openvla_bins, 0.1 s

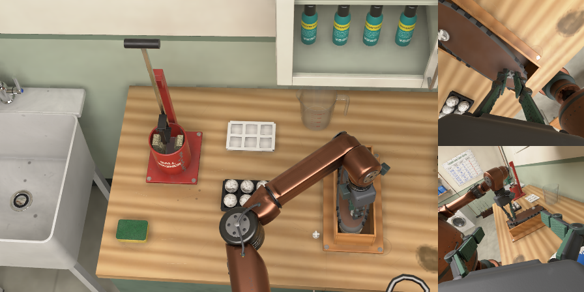R 663 109 1640, -90 -2 44, 30 -77 56, 138. L 394 185 1852, 11 51 86, 27 81 -52, 19. Camera 1872, -9 -48 -87

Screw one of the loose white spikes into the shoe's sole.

128 128 128 128 128 128 255 128 128 128 123 107 93 0
